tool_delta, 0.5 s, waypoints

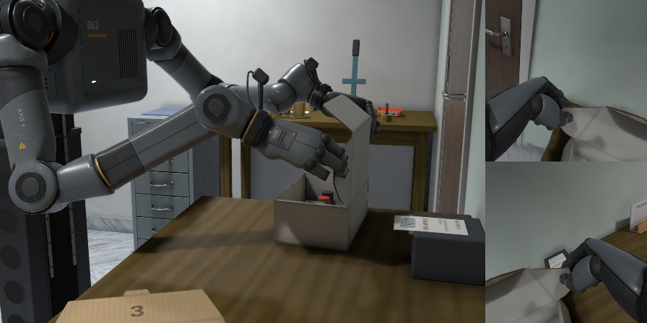R 156 219 936, 67 57 47, 57 0 -82, 0, tips 16 40 122, 24 53 124, 6 57 124, -13 42 57. L 271 217 1242, 17 57 -80, -98 0 -22, 0, tips 16 -40 123, 24 -53 124, 6 -55 126, -13 -42 57. Base. Camera 1192, 0 22 97, 100 1 0

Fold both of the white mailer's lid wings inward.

R498469500466501524500t504522490i499490495m500489494r500500500 L497532502534500476501t504474489i499510496m500516492r500501500 B500500500
